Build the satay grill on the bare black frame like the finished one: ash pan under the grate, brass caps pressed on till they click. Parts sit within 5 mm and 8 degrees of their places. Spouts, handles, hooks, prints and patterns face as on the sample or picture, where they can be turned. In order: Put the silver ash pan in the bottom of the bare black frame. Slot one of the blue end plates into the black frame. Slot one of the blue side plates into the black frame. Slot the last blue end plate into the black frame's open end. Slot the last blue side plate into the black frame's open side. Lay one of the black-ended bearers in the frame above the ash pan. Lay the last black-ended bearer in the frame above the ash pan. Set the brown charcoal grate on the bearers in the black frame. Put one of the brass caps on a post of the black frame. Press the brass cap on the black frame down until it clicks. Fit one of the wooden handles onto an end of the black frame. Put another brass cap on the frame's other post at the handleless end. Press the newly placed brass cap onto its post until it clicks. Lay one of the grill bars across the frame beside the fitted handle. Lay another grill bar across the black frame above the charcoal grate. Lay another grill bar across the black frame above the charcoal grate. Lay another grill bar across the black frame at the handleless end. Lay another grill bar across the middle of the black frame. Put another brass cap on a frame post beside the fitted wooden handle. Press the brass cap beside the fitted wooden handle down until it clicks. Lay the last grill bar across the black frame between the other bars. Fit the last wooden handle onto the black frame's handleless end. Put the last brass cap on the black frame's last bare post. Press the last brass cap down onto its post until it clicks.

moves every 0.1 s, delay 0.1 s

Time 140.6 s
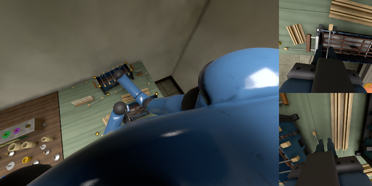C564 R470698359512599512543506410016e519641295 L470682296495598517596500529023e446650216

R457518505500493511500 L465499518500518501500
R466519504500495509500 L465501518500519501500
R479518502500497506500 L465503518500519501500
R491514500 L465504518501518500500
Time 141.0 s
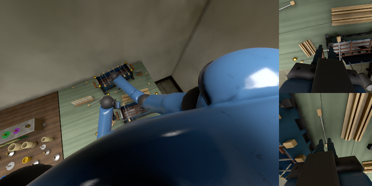C564 R451706361496599512551512415016e512636300 L455681305500598517600499501023e449650219

R497508500 L465504518501518500500
R499503500500500501500 L465505518500519501500
R500500500 L465506518500519501500
L465506518500519501500
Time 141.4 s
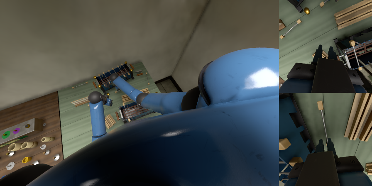C564 R449710362493599512551514415016e510635301 L439684313506598517596499473023e448650228

L465506518500519501500
L465507518500518501500
L465508518500518500500
L465508517500519500500
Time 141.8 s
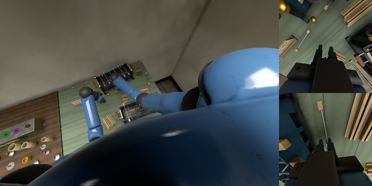C564 R449710362492599512551514415016e510635301 L423687321510598514585499447023e443648239

L465509517500519501500
L465511518501518501500
L465516517501518500500
L468522515500517500500
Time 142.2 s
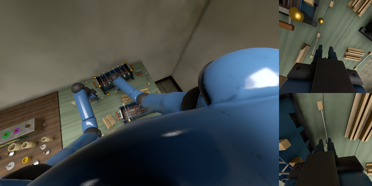C564 R449710362493599512551514415016e510635301 L408691329514598511566499425023e434644251

L480531510500510501500
L493537503
L500531499
L502519499
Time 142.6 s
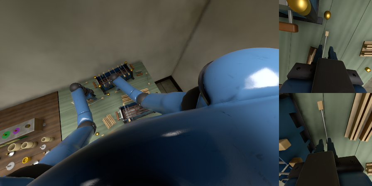C564 R449711361493599512551514415016e510635301 L398705333516598509553499415023e428639258

L502509500
hold
L500500500
hold
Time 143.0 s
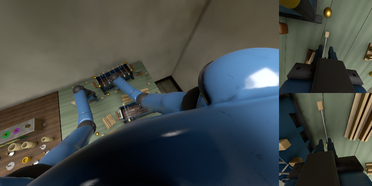C564 R449710362493599512551514415016e510635301 L398710333515598509553500415023e428639259

R500501500
R500506499
R500512499501500500500
R499517500
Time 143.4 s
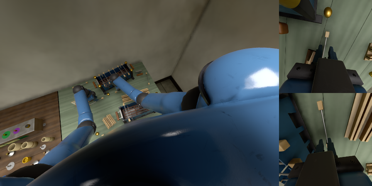C564 R449712361493599512551514415016e510635301 L398710333515598509553500415023e428639259

R500518500
R500515500
R500510500500501500500
R500504500
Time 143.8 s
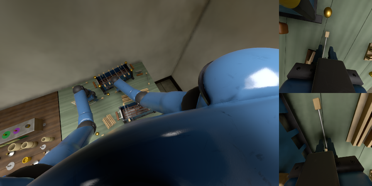C564 R449719361493599512551514415016e508633303 L399710333515598509553500415023e428639259

hold
hold
R500500500500500500484
hold
hold
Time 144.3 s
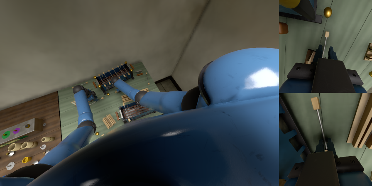C564 R449720361493599512551514415016e507633304 L398710333515598509553500415023e428639259

hold
hold
hold
hold
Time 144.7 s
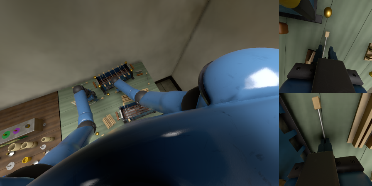C564 R449720361493599512551514415004e507633304 L399710333515598509553500415023e428639259

hold
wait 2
R500488500
R501475499
R503463497500498500500
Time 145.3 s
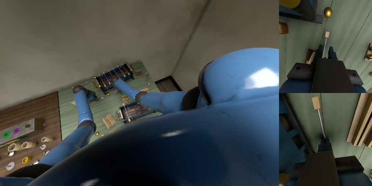C564 R449717361493599512551514415004e508633303 L399710333515598509553500415023e428639258

R508456494500495500500
R519457487500490500500
R529464480500486499500
R534473477499483499500
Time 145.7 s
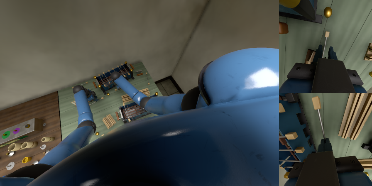C564 R455699357491599512560515421004e516640296 L399710333515598509553500415023e428639259

R535479476499481499500
R535484476500481500500
R536487475500482500500
R536488475499482499500
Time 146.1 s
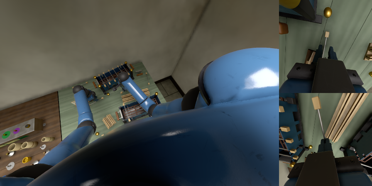C564 R470690347488599509579515440004e529646286 L398710333515598509553500415023e428639259

R535489475499481499500
R536491476500481499500
R536492476500481500500
R536492475500482500500
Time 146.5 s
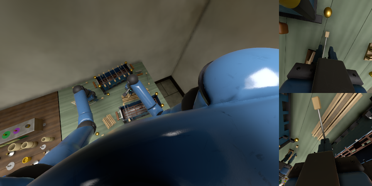C564 R486685336486599506593515465004e540649275 L399710333515598509553500415023e428639259

R536493475500482499500
R535494475499482499500
R535494476499482499500
R535495476500482500500
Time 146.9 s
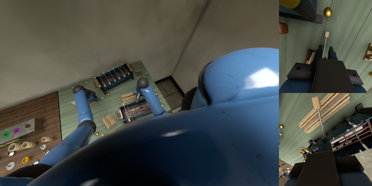C564 R501682325486599501599514492004e549650262 L398710333515598509553500415023e428639259

R536496476500481500500
R536498476500481499500
R535500476500482499500
R532505478500484499500
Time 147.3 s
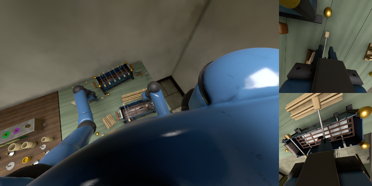C564 R517680314486599497597514520004e555648248 L398710333515598509553500415023e428639259

R527510481500486500500
R517513488500491500500
R508513495500496499500
R503508499500498499500
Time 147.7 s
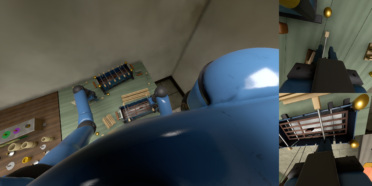C564 R527685308487599495592514537004e554644236 L398710333515598509553500415023e428639259

hold
R500500500
hold
hold
R500502500
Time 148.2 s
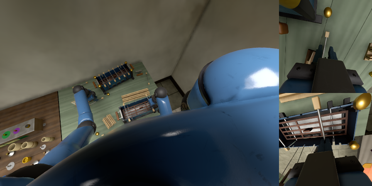C564 R528686307487599495592514538004e554644235 L398710333515598509553500415023e428639259

R500505500
R500507500
R500507500 L500501500
R501506500 L499506500500501500500
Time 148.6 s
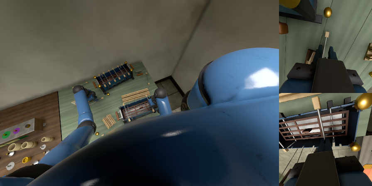C564 R527689307487599495592514538004e555643234 L398710333515598509553500415023e428639259

R501505500 L499513500
R500504500 L499517500
R500504500500499500500 L499518500
R500504500 L500515500
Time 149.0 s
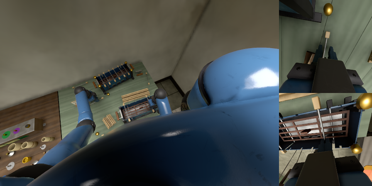C564 R528691307487599495591514538004e554643234 L398716333515598509552500415023e427639260

R500504500500499500500 L500510500
L500505500
hold
R500500500
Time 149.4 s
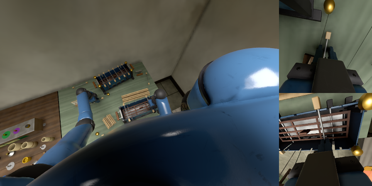C564 R528692307487599494591514539004e554643234 L398720333515598509553500415023e426638261

R500500500500500500510 L500499500500500500477
hold
hold
hold
hold
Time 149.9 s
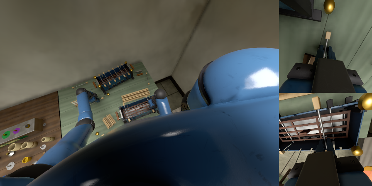C564 R528692308487599494591514539014e554643234 L398720333515598509553500415009e426638261

hold
hold
hold
R500490500 L500489500
R499480502500500500516 L502477499
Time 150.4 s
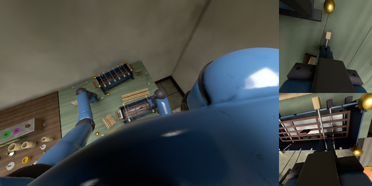C564 R528692307487599494591514539014e555643234 L398720333515598509553500415004e426638261

R495480516501501500500 L509467497500496500500
R490486531501502499500 L517462494500492500500
R488494542500503498500 L527464492500488500500
R488499548500504498500 L535470490500484500500
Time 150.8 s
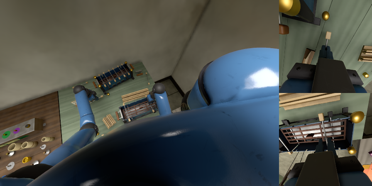C564 R525685317488599496592512537024e553646243 L403705332513598511559501420004e431641256

R490500550501505498500 L538476489500482499500
R492500549501505498500 L538480489499482499500
R494501549501504498500 L539483488499483499500
R497501549501504497500 L538485488500483499500
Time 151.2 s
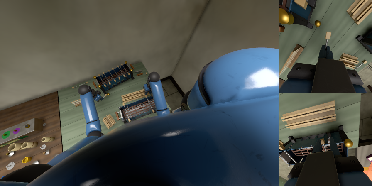C564 R520685339491600497595509530030e547650265 L420694327510599514579501438004e439646245

R500501550502504497500 L538486488500482499500
R502503550502504498500 L538487488500482500500
R504506549501504498500 L538488488500483500500
R506508548501504498500 L538488489500483499500
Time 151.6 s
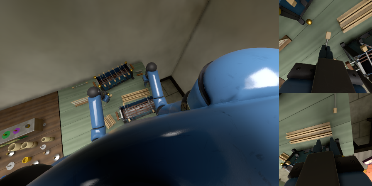C564 R520686361495600499597505525030e542648285 L437688321506598516592501462004e446649236

R508513547501504498500 L537489489500482499500
R509518545501504498500 L537490488500482499500
R510525540501504498500 L537490488500483500500
R510531534502503498500 L537491488500483500500
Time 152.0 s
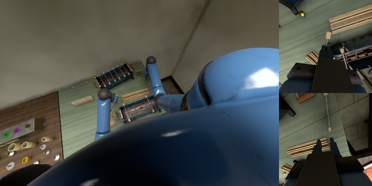C564 R524693382498600499598502519030e539643302 L453683316502598518599501488004e449650230

R508534523502502499500 L537492488500482499500
R505533513 L537494488499482499500
R502526506 L538496488500483499500
R501517502 L537499488500483500500
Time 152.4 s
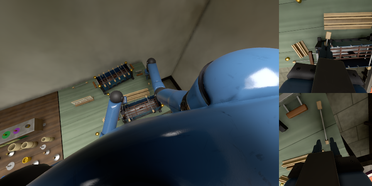C564 R527708391499600500599501516030e539638312 L470680311497598517599501515004e450650229

R500508500 L533505489500484500500
R500502499500501500500 L527510491500487499500
L517513494500492499500
L507513498
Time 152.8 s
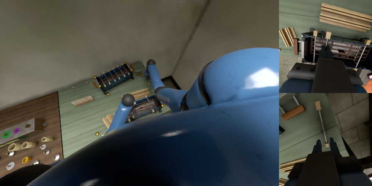C564 R527711391499600500599501515030e539637314 L483683307493598516593501536004e452650229

L501508499
hold
L500500500500499500500
hold
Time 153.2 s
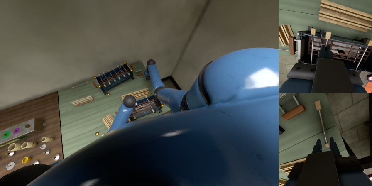C564 R527711391499600500599501515030e539637313 L484686306493598516593500537004e453650229

hold
hold
L500502500
L500505500
L500507500
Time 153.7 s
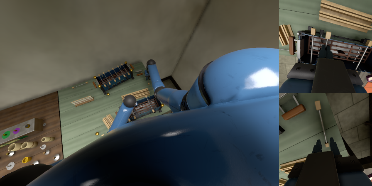C564 R527711391499600500599501515030e539637313 L484686306493598516593500538004e452650229

R500501500 L500506500
R500507500500499499500 L500505500
R500513500 L500505499
R499517501500499500500 L500505499
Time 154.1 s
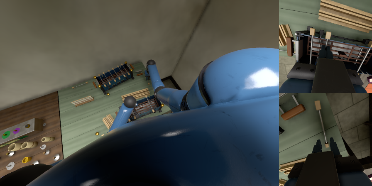C564 R527712391500600500599500516030e539637314 L484689307493598516593500538004e452650228

R500518501 L500505500500499500500
R500515500 L500504500
R500510500 L500503500500499500500
R500505500 L500502500
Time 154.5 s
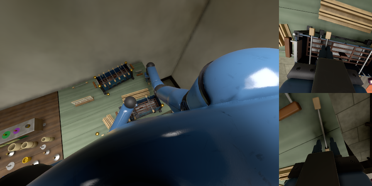C564 R527720391500600500599500517030e538635317 L484691306493598516592501538004e452650228

L500501500500499500500
hold
R500499500500500500470 L500500500500499500510
hold
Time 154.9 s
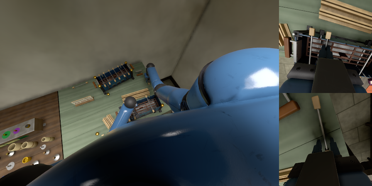C564 R527721391500600500599500517030e538635317 L484692306493598516592501539004e452650228

hold
hold
hold
hold
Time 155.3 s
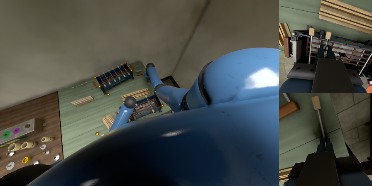C564 R527721391500600500599500517005e538635317 L484692306492598516592501540014e452650228

hold
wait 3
R500488500 L500489500
R500475499 L499478499501501499509
R501462496502499500500 L495473494503507498500
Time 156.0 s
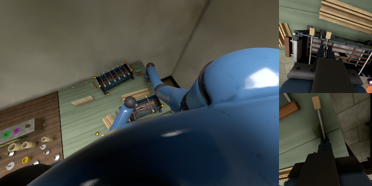C564 R527719391500600500599500517004e538635316 L484690306492598516592501540014e452650228

R501453492504499500500 L490474489505512497500
R502450486506499501500 L486481485505515497500
R502452479507498501500 L485490483504517498500
R504457471507498501500 L484496483503517500500
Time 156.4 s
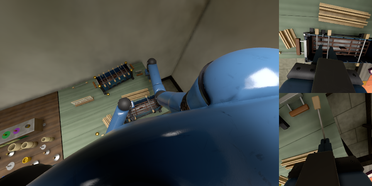C564 R527700388499600506598500518004e540641305 L480680302500597522597495524023e448650221

R506463464506497501500 L483499483501517501500
R507470458504496500500 L483502482499517502500
R507476454503496500500 L483503482499517503500
R507483450502496500500 L483504482498516504500
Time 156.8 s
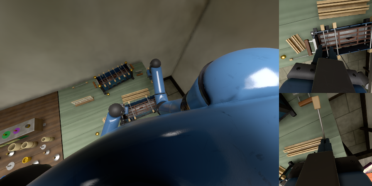C564 R530683373498599516597499522004e543647288 L473679295505597523600495498023e445649210

R508489447500496499500 L483505481498516504500
R508493446499496499500 L482505481498516504500
R508495446499496499500 L482505482497516505500
R508497446499496499500 L483506482497516506500
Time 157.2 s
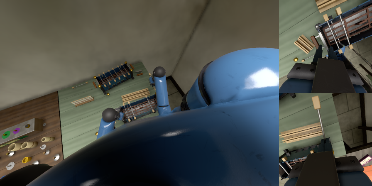C564 R533677350497598518596498528004e546650267 L465681286505598520596500473023e443648201

R508499446497496499500 L483507482497515506500
R508502446494496499500 L482508483497515506500
R508506447491496498500 L482508483497516506500
R507515457490496498500 L482509483497516506500
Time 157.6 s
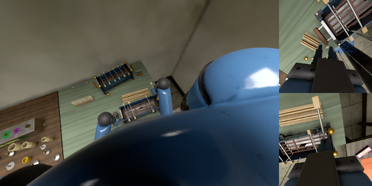C564 R537676326498599513594498534004e550647245 L457684279501599514587506450023e444646194

R505522470490498498500 L482510483497516507500
R502522485494499499500 L482511483496515507500
R500518495 L483512483495515507500
R500510500 L483514484494515506500
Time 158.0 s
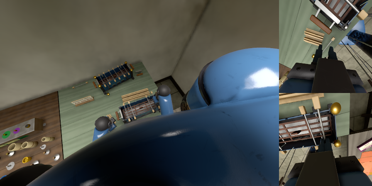C564 R539684312500600500593500538004e551644236 L449689271494599510571511431023e445643187

L483516483493515506500
L484519483493515505500
L485523484492514504500
L487527486491511503500
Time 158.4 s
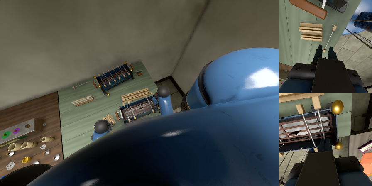C564 R539687312500600500592500538004e551644235 L442696263487599502552508415023e448641182

L490529490493508502500
L495524494496504501500
L498517497498502500500
L499509499
